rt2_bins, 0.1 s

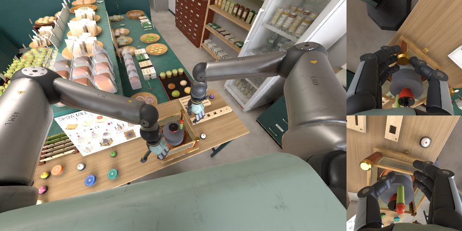R 486 -213 207, -2 -3 -100, -86 -51 3, 37, tips 0 -28 145, 23 26 146, 0 27 147, -23 26 147. L 316 27 188, -5 -2 -100, 71 70 -5, 24, tips 0 20 144, 23 -16 146, 0 -22 147, -23 -16 145. Base. Camera 125 -16 811, 54 -11 -83, -19 -98 0

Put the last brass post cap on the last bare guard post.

0 128 128 128 128 128 128 181 128 128 128 128 128 128 128 128 128 128 128 128 128 123 128 128 128 124 236 128 128 128 128 128 128 128 128 128 128 128 128 128 128 128
